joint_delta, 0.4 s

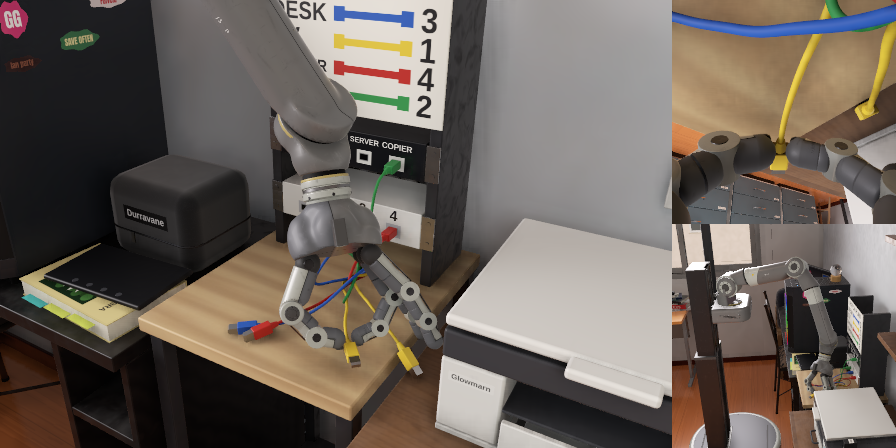R joints 14 70 -23 87 -19 36 23, 481 -400 31, -27 -37 -89, 69 -72 9, 7, tips 0 -18 158, 30 98 175, 0 12 161, -30 95 176. Torso joints 912. Camera -58 -725 495, 76 49 -44, 54 -84 0

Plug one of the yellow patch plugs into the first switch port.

R401403436672421351470493t500506497i500497501m500490494r500499501
